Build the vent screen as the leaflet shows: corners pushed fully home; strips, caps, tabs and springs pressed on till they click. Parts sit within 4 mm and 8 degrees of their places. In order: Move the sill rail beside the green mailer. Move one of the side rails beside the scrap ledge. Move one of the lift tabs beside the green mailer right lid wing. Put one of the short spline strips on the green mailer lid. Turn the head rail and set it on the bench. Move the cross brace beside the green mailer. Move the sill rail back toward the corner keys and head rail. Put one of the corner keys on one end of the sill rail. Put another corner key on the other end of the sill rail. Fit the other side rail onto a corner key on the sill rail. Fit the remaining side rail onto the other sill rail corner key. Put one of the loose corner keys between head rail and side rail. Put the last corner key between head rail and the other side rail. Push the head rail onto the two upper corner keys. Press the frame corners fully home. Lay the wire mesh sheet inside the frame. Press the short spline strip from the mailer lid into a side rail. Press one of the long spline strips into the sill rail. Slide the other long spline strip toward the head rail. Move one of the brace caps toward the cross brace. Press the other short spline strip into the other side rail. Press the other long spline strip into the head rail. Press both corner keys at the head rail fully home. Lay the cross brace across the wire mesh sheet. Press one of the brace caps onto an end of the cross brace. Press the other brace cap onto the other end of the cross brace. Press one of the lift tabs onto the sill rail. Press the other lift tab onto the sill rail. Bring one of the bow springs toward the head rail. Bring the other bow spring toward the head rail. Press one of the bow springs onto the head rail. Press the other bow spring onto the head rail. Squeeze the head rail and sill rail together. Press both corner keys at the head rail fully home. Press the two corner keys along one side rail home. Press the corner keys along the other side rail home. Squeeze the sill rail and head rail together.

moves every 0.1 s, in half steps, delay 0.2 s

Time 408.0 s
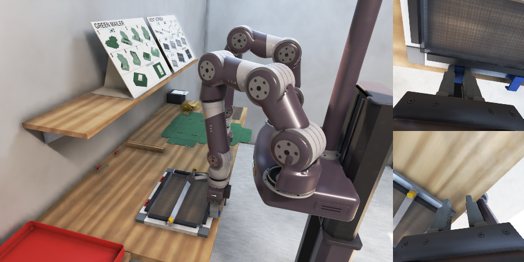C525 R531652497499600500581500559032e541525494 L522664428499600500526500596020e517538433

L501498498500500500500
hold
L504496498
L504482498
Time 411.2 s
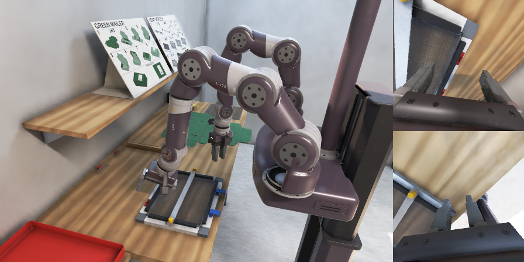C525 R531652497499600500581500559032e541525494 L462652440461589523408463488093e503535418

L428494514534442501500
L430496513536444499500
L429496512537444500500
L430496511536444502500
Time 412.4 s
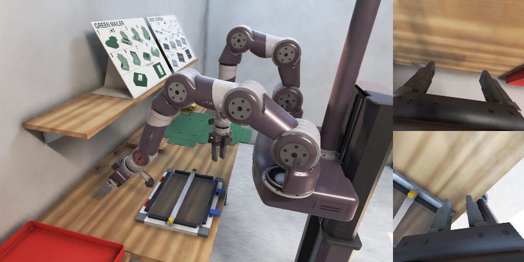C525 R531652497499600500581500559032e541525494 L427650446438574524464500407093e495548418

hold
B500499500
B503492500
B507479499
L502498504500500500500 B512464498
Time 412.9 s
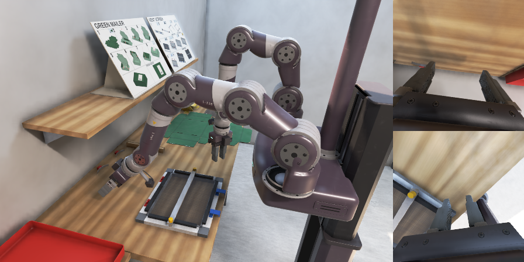C525 R531651497499600500581500559032e541525495 L427650446438574524463500407093e495548420

B515452498
L502498511 B518445498
B518443498
B517446498
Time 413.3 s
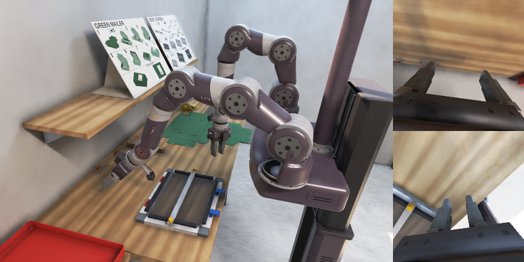C525 R530652514499600500581500558032e540525515 L426650464438574525463500407093e494548439

B514455498
B511467499
B506482499
hold
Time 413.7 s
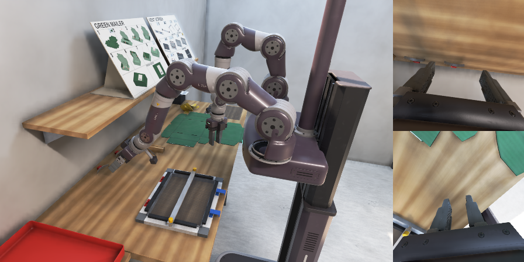C525 R530652537499600500582501558032e540525535 L425650488438574525462499407093e493548459

hold
hold
hold
hold
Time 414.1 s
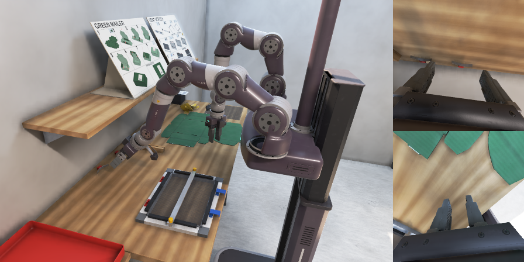C525 R530651539499600500582500558032e540525536 L425650489438574525462500407093e493548461

hold
hold
hold
L499498494
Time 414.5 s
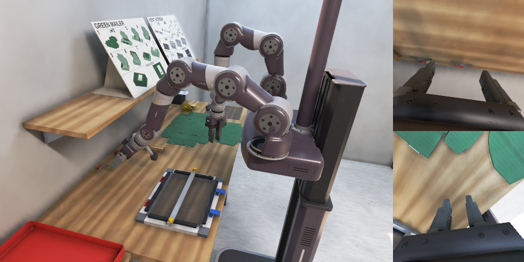C525 R530652540499600500582501558032e539525536 L425650490438574525462500407093e493548461

L487504488
L471512486
L450518498
L434520516
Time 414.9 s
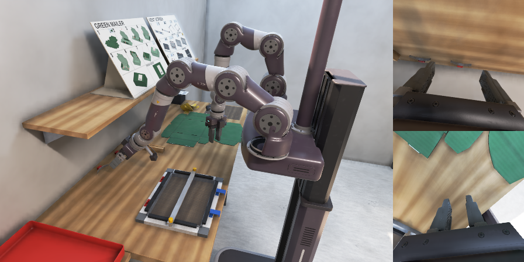C525 R530651539499600500582501558032e539525536 L423651488438574525462500407093e491550459

L432514524502500501500
L439506525
L451498519
L467496515
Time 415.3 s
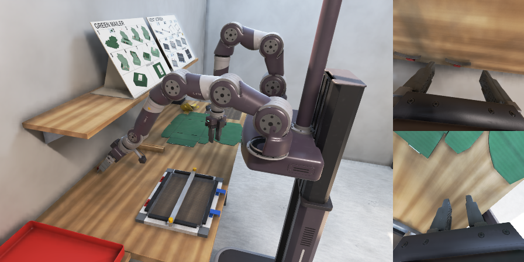C525 R529652539499600500582500558032e540525536 L409655491438574525462500407093e488562460

L481496509
L495496504
hold
hold
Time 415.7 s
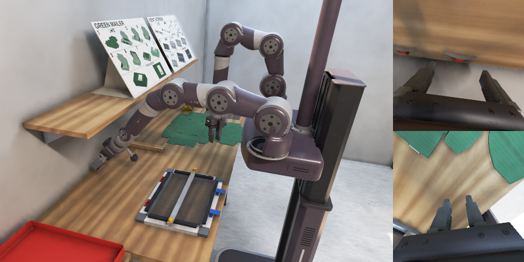C525 R530651539499600500582500558032e540525536 L403655494438574525463500407093e487566460

hold
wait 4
L530496490
L558494476
L577488467
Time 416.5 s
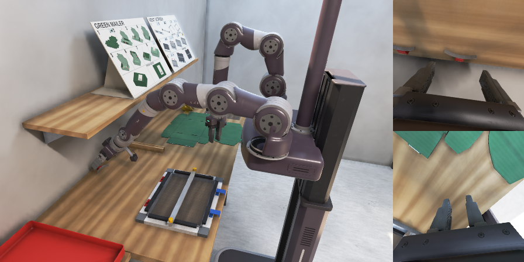C525 R530652539499600500582500558032e539525536 L403655494438574525462500407093e487564460

L579484467
L567480473
L550482480
L527488490
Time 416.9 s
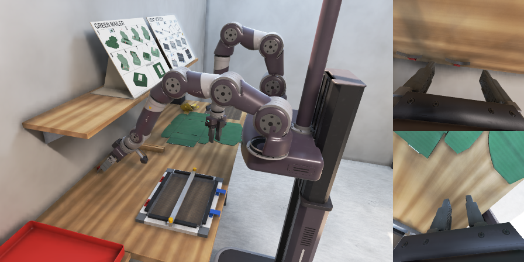C525 R530651539499600500582500558032e539525536 L418653488437574526462500407093e491552459

hold
L503498500
hold
hold
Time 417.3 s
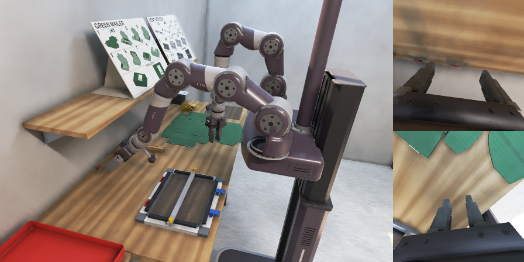C525 R530652539499600500582500558032e539525536 L423651486438574526462500407093e492549458

L500498497
L494500495497498500500
L488502493496498502500
L483502493494498501500
L483502490494496501500
